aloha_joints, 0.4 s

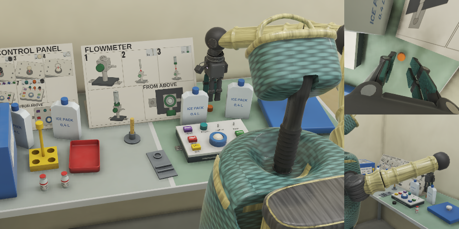R joints 114 32 56 86 113 73 -44, 847 -168 76, -1 0 -100, 100 -2 -1, 38. Torso joints 505. Camera -678 508 1109, 78 -27 -57, -30 -95 4
[1.989, 0.556, 0.986, 1.507, 1.969, 1.266, -0.764, 0.34, 0.505]

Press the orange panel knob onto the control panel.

[1.978, 0.557, 0.980, 1.516, 1.953, 1.243, -0.760, 0.34, 0.505]
